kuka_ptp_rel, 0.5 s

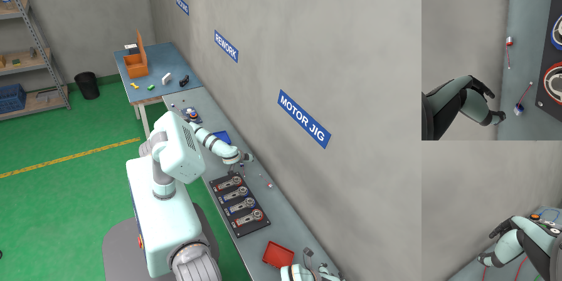R joints 8 56 -8 131 34 -83 145, 490 -332 161, 68 40 -62, 50 -86 0, 23, tips 13 15 104, 13 64 105, 6 36 62. L joints 45 61 -55 121 164 102 -172, 492 275 83, 17 55 -82, -96 29 0, 20, tips 13 -17 104, 13 -62 105, 5 -37 62. Torso joints 252. Base. Camera -9 -459 1080, 28 66 -70, 92 -39 0

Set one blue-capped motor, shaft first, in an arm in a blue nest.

R: GRIP(22.6)
L: PTP_REL {A1 -2.97, A2 -1.13, A3 -0.34, A4 -2.99, A5 -1.24, A6 -4.58, A7 2.09}
L: GRIP(20.4)
